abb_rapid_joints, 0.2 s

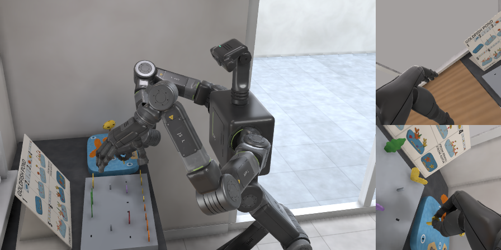R joints 109 26 -127 121 -127 98 -78, 432 -209 128, -1 -53 -85, 97 -20 11, 0, tips 15 38 124, 17 51 126, 7 43 66, -10 41 58, -21 40 53. L joints 100 55 -39 89 72 -115 23, 455 380 482, 0 0 -100, -100 0 0, 96, tips 15 12 123, 21 -106 124, 4 -106 125, -13 -107 122, -28 -104 102. Torso joints 300. Base. Camera 500 1346 1089, -20 -87 -46, -98 20 3
T_ROB_R: MoveAbsJ [108.6,25.8,-127.2,121.3,-126.8,98.0,-78.0], vmax, fine, tool0;
T_ROB_R: g_MoveTo 0.0;
T_ROB_R: Set_thumb [14.6,37.7,123.9];
T_ROB_R: Set_index [16.6,51.2,125.5];
T_ROB_R: Set_middle [6.7,43.5,65.5];
T_ROB_R: Set_ring [-9.7,41.1,58.2];
T_ROB_R: Set_little [-21.2,40.1,52.8];
T_ROB_L: MoveAbsJ [99.6,54.9,-38.5,89.5,71.7,-115.4,23.0], vmax, fine, tool0;
T_ROB_L: g_MoveTo 96.0;
T_ROB_L: Set_thumb [15.1,12.0,123.1];
T_ROB_L: Set_index [21.1,-105.6,124.2];
T_ROB_L: Set_middle [4.0,-106.2,125.3];
T_ROB_L: Set_ring [-12.5,-106.9,121.5];
T_ROB_L: Set_little [-28.1,-104.4,102.2];
Set_torso [300.3];
Set_base [0.0,0.0,0.0];

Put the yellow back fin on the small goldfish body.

T_ROB_R: MoveAbsJ [114.3,32.5,-126.5,120.1,-121.6,99.2,-82.1], vmax, fine, tool0;
T_ROB_R: Set_thumb [16.6,48.2,120.7];
T_ROB_R: Set_index [18.2,40.2,121.5];
T_ROB_R: Set_middle [6.6,43.5,63.6];
T_ROB_R: Set_ring [-9.8,41.4,57.6];
T_ROB_R: Set_little [-21.2,40.8,51.5];
T_ROB_L: MoveAbsJ [99.6,54.9,-38.5,89.4,71.7,-115.4,22.9], vmax, fine, tool0;
Set_base [-0.1,0.0,0.0];
